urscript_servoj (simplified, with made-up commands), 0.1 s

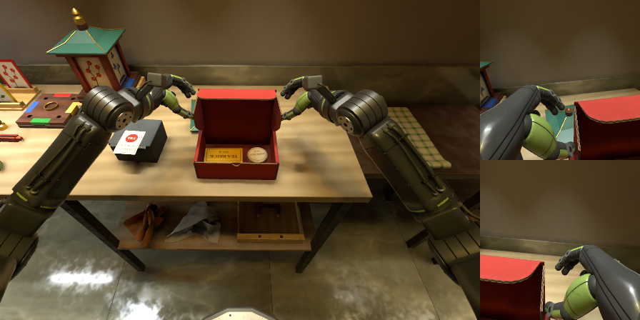R joints 41 33 -33 107 30 -58 63, 601 -118 163, 36 55 -75, 93 -20 30, 54, tips 15 11 125, 23 80 125, 6 80 125, -10 40 66, -21 39 60. L joints 42 36 -34 105 36 -55 61, 604 129 165, 33 -57 -75, -94 -16 -29, 55, tips 15 -10 125, 24 -80 125, 6 -80 125, -10 -40 66, -21 -39 59. Torso joints 394. Base. Head 0 50. Camera 100 0 538, 64 0 -77, 0 -100 0
right: servoj([0.7089, 0.5763, -0.5744, 1.8642, 0.5182, -1.0178, 1.1044])
right: rq_move(111)
right: set_thumb([0.015, 0.011, 0.125])
right: set_index([0.023, 0.080, 0.125])
right: set_middle([0.006, 0.080, 0.125])
right: set_ring([-0.010, 0.040, 0.066])
right: set_little([-0.021, 0.039, 0.060])
left: servoj([0.7397, 0.6356, -0.5953, 1.8336, 0.6262, -0.9626, 1.0564])
left: rq_move(109)
left: set_thumb([0.015, -0.010, 0.125])
left: set_index([0.024, -0.080, 0.125])
left: set_middle([0.006, -0.080, 0.125])
left: set_ring([-0.010, -0.040, 0.066])
left: set_little([-0.021, -0.039, 0.059])
set_torso([0.394])
set_base([0.000, 0.000, 0.0000])
set_head([-0.0007, 0.8730])

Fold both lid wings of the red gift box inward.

right: servoj([0.7645, 0.6108, -0.6238, 1.8186, 0.6798, -0.9427, 0.9280])
right: rq_move(112)
right: set_thumb([0.018, 0.012, 0.125])
right: set_little([-0.021, 0.039, 0.059])
left: servoj([0.7976, 0.6566, -0.6479, 1.7876, 0.7771, -0.9042, 0.8764])
left: rq_move(110)
left: set_thumb([0.018, -0.011, 0.125])
left: set_index([0.024, -0.081, 0.125])
set_base([0.000, 0.000, 0.0002])
